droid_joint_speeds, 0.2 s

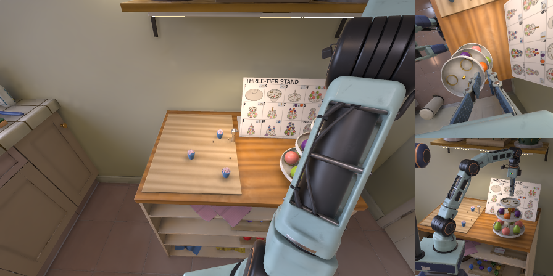R joints 34 30 -14 60 7 91 -127, 443 -372 300, 0 1 -100, 99 -17 0, 20. Torso joints 327. Base. Camera 2 122 620, 73 -11 -67, -15 -99 0

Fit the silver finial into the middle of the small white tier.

[-0.21, -0.03, 0.06, 0.05, -0.03, -0.03, 0.17, 0.86, 0.000, 0.000, 0.000, 0.00]
